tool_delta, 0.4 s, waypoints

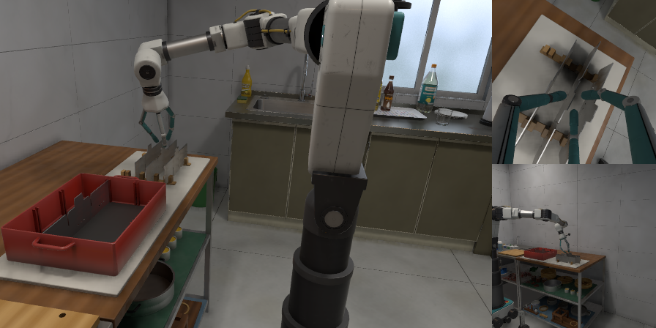R -265 423 1272, 6 92 39, 99 0 -14, 29, tips 0 -21 199, 18 10 199, -18 10 199. Base. Camera 551, 2 36 93, 100 -6 0

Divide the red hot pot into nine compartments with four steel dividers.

R488501527500501500486t500509500i493497500m507497500 B500500500
